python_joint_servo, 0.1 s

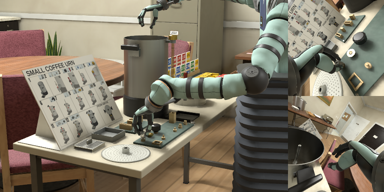R joints 76 77 -68 104 89 -41 51, 568 -213 371, 16 32 -93, 93 26 25, 26, tips 13 20 105, 21 58 105, 6 59 105. L joints 22 41 -20 78 73 -58 -6, 512 316 40, 0 0 -100, -87 49 0, 12, tips 13 -27 104, 20 -51 105, 5 -53 105. Torso joints 308. Base. Camera 311 1824 548, 13 -96 -24, -99 -13 0
right.servo_j([1.324, 1.347, -1.180, 1.814, 1.547, -0.718, 0.897])
right.gripper.move(0.026)
right.move_thumb(0.013, 0.020, 0.105)
right.move_index(0.021, 0.058, 0.105)
right.move_middle(0.006, 0.059, 0.105)
left.servo_j([0.377, 0.709, -0.345, 1.365, 1.268, -1.014, -0.111])
left.gripper.move(0.012)
left.move_thumb(0.013, -0.027, 0.104)
left.move_index(0.020, -0.051, 0.105)
left.move_middle(0.005, -0.053, 0.105)
torso.move(0.308)
base.move(0.000, 0.000, 0.000)

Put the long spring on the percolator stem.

right.move_thumb(0.013, 0.021, 0.104)
left.servo_j([0.378, 0.731, -0.341, 1.412, 1.275, -1.048, -0.062])
left.gripper.move(0.000)
left.move_thumb(0.013, -0.032, 0.103)
left.move_index(0.020, -0.048, 0.104)
left.move_middle(0.005, -0.050, 0.104)
